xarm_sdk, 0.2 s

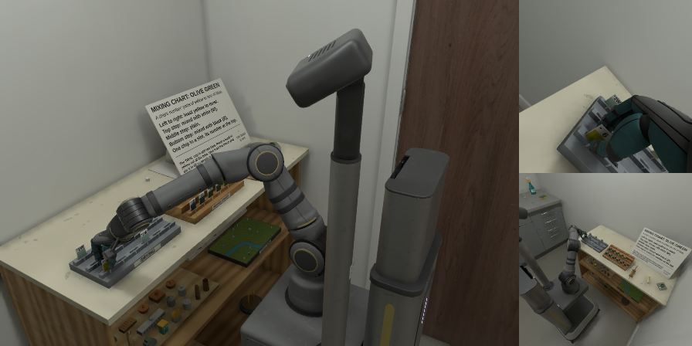R 501 283 855, 11 0 -99, 99 0 11, 16, tips 13 25 105, 18 54 105, 4 53 105. Base. Camera -280 794 1535, 47 -75 -46, -86 -51 -3
arm.set_servo_cartesian([501.2, 283.1, 854.7, 173.4, 0.1, 90.0])
arm.set_gripper_position(173)
arm.move_thumb(12.5, 24.6, 104.5)
arm.move_index(17.9, 53.9, 105.1)
arm.move_middle(4.0, 53.4, 105.3)
base.move(0.0, 0.0, 0.0)

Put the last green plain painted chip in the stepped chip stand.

arm.set_servo_cartesian([501.2, 283.2, 854.8, 173.4, 0.1, 90.0])
arm.set_gripper_position(112)
arm.move_thumb(12.5, 28.6, 104.5)
arm.move_index(17.9, 50.9, 105.1)
arm.move_middle(3.0, 49.4, 105.3)
